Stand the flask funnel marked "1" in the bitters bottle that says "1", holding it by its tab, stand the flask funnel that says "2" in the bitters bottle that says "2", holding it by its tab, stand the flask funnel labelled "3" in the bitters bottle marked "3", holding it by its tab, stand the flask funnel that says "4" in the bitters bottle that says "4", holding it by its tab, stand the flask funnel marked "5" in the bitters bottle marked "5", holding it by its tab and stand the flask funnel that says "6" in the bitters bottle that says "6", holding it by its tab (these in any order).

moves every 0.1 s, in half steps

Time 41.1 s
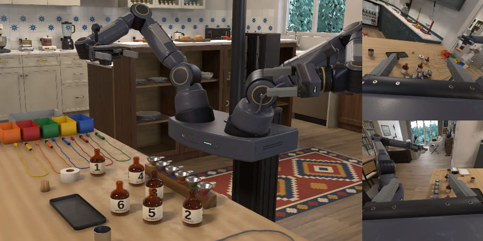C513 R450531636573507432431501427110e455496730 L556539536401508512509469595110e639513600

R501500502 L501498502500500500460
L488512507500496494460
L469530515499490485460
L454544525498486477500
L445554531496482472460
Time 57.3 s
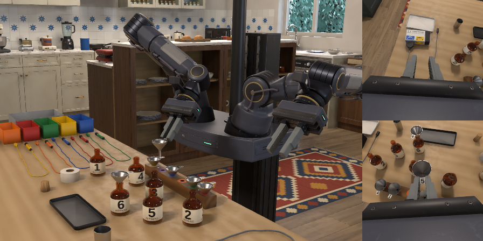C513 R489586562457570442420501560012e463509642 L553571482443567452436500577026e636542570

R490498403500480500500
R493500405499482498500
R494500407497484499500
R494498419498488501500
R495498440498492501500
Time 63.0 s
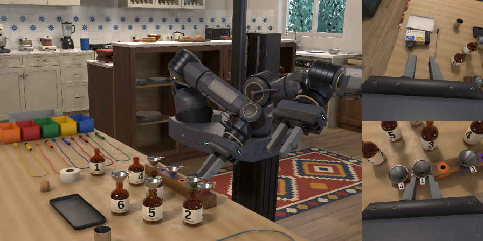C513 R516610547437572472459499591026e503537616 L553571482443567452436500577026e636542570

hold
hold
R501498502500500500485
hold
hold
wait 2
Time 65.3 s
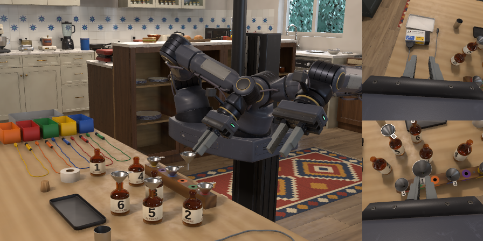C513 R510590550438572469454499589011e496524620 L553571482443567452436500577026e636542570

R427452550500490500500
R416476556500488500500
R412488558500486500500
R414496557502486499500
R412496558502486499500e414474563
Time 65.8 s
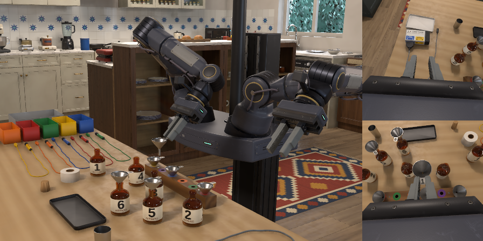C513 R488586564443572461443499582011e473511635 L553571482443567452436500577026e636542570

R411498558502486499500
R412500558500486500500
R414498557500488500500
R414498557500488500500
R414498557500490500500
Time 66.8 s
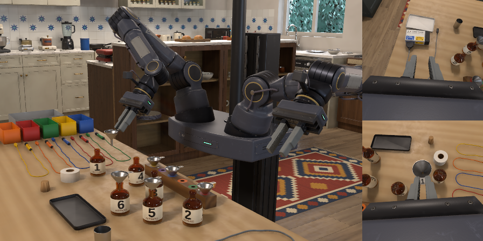C513 R451586588450573453430499572011e446502673 L553571482443567452436500577026e636542570

hold
hold
R478498516498500501500
R456498531
R444502538
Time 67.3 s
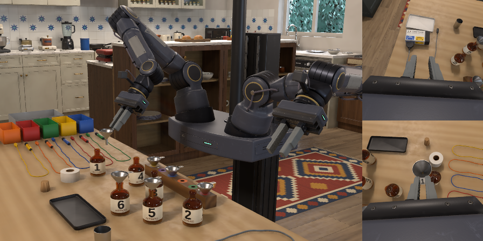C513 R445586591450572452430499572011e445501677 L553571482443567452436500577026e636542570

R447506534
R459514528
R475520520
R489524510
R495524504
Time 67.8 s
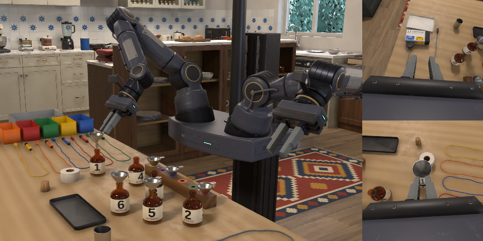C513 R437590596450572452430499571011e442502683 L553571482443567452436500577026e636542570

R499524503
R501524504
R501524504
R501522502
R501514502
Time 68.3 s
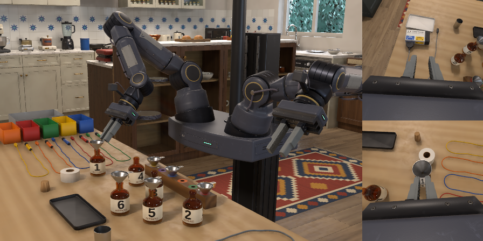C513 R437597596450572452430499572011e440506680 L553571482443567452436500577026e636542570

hold
hold
hold
R499498503500498500515
hold
hold
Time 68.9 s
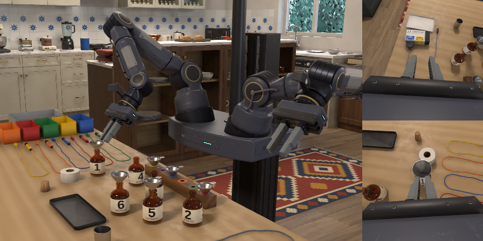C513 R437597596451572452429499571011e439506680 L553571482443567452436500577026e636542570

hold
hold
hold
hold
hold
R511480513
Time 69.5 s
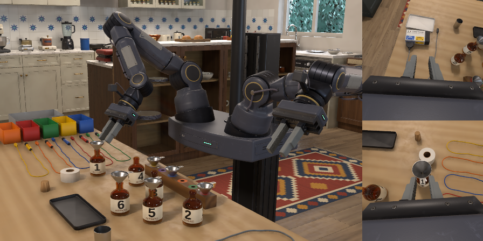C513 R437597596451573452430499571026e439506680 L553571482443567452436500577026e636542570

R527462522500502500500
R553456523498504501500
R576462515498508501500
R589476504497512503500e525492446
R594490495498514505500e525508418
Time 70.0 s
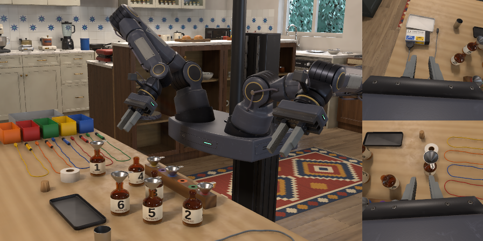C513 R455588599446571454435499576026e446500677 L553571482443567452436500577026e636542570

R597502490498516505500
R597506490495518504500
R595516491495518504500
R592526490497516503500
R579542490497514503500
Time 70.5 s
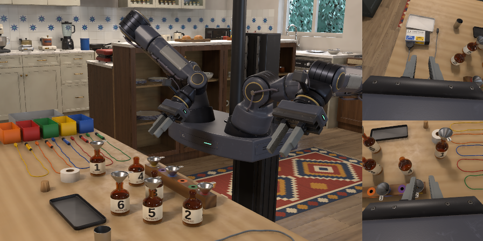C513 R477592596438567460446499584026e459505649 L553571482443567452436500577026e636542570

R562552494497510503500
R538552499499506503500
R518544502499504503500
R505526502
R501508502
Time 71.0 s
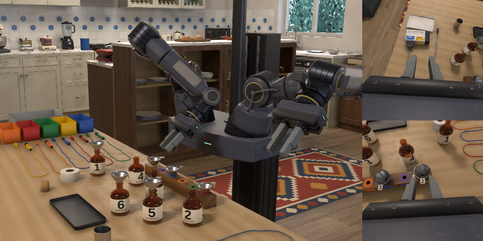C513 R487603595434565463451499587026e468515634 L553571482443567452436500577026e636542570

hold
hold
R496514499
R490530497499500498500e490528489
R490532497
R493524498
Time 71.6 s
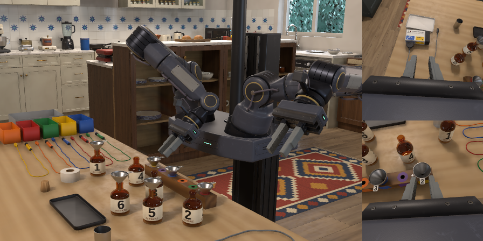C513 R485608594434566463451500587026e467519633 L553571482443567452436500577026e636542570

R496514499
hold
hold
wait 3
R503498501
hold
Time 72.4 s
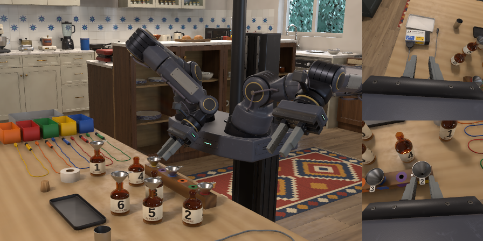C513 R484610594434566463451500587026e466520632 L553571482443567452436500577026e636542570

hold
hold
R499500503500500500484
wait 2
R501498502
hold
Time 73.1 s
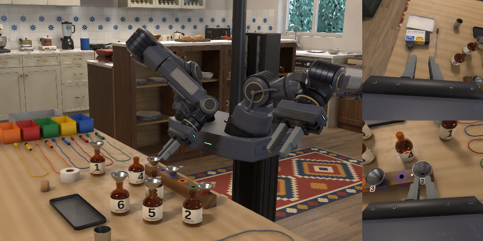C513 R485610594434566463451500587012e467520632 L553571482443567452436500577026e636542570

hold
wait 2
R501484502
R501468502
R501448502
R500434500500496500500
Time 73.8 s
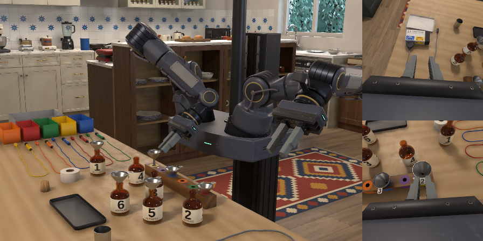C513 R485602593434566463451500587012e466516635 L553571482443567452436500577026e636542570

R505422485500490500500
R511420466500482500500
R518436444500478500500
R524454425500474500500
R527476416499470503500e501510491
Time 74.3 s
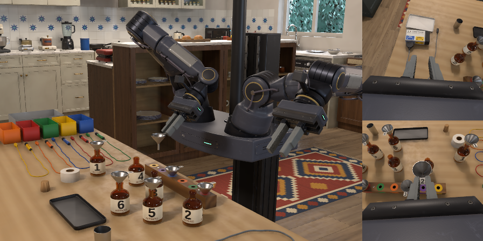C513 R489586579443566452435499576012e466506643 L553571482443567452436500577026e636542570

R526490414499468503500
R526496414500466500500
R528498413500466500500
R527498409498466501500
R527500411500466500500
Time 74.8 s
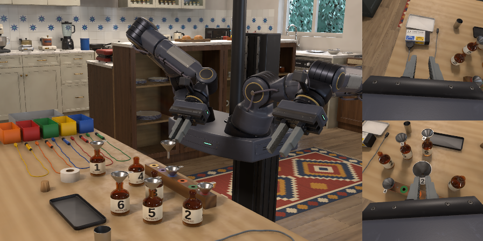C513 R496585555459566437415498553012e466511638 L553571482443567452436500577026e636542570

R525500412500468500500
R527500409499468498500
R525500412497472499500
R527500416498476501500
R523502430500482500500
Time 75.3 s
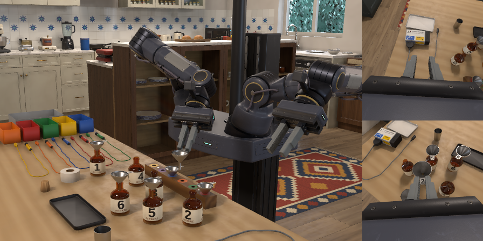C513 R503586531476566429405498531012e469520631 L553571482443567452436500577026e636542570

R519500446500488500500
R509500471
hold
hold
hold
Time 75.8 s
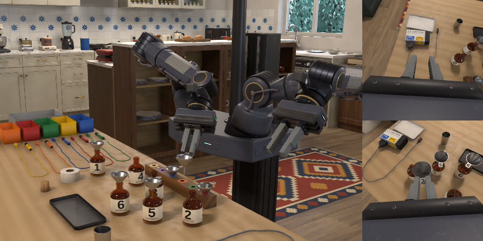C513 R505586525479566428404498527012e472523628 L553571482443567452436500577026e636542570

hold
hold
R509498478
R517498453
R523502440
R522504443
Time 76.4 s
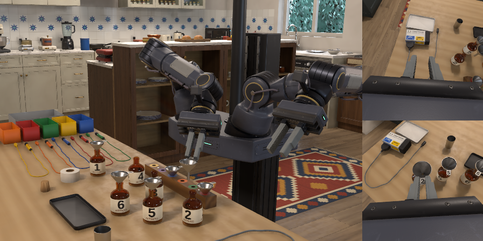C513 R507586517478566428404498527012e479528623 L553571482443567452436500577026e636542570

R517512458
R511518477
R505520490
R502522499
R499522503497500499500
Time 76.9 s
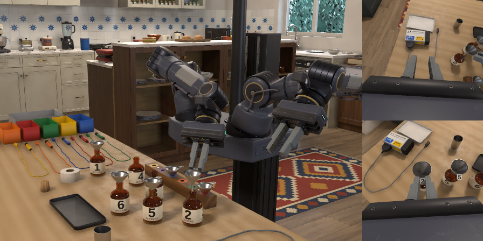C513 R510592510479566428404498527012e485535619 L553571482443567452436500577026e636542570

R501524504
R501524502
R501522502
R499512504
R499502504
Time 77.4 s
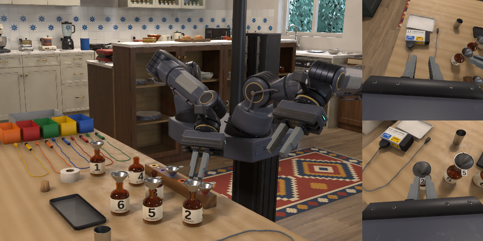C513 R510597510479566428404499527012e485537618 L553571482443567452436500577026e636542570

hold
hold
R501498502500500500514
hold
hold
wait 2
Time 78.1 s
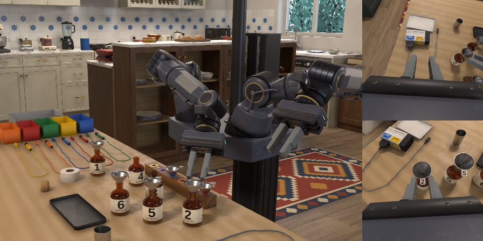C513 R510597510479566428404499527026e485538618 L553571482443567452436500577026e636542570

hold
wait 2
R506478521
R513458540500504500500
R524452559502516499500
R534466569502528499500e522462507
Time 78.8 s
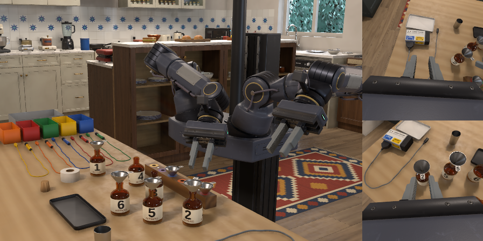C513 R512591517476566429405499532026e484530621 L553571482443567452436500577026e636542570

R539478571502536499500
R535492566503540497500
R533506560503540497500
R531520557503540497500
R526540548503540497500
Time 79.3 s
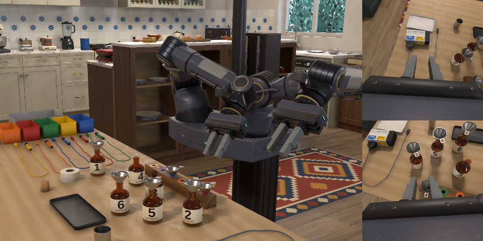C513 R521590532457568441419500559026e495527620 L553571482443567452436500577026e636542570

R519554536504536499500
R513560525504528499500
R507550512502518499500
R502530506
hold
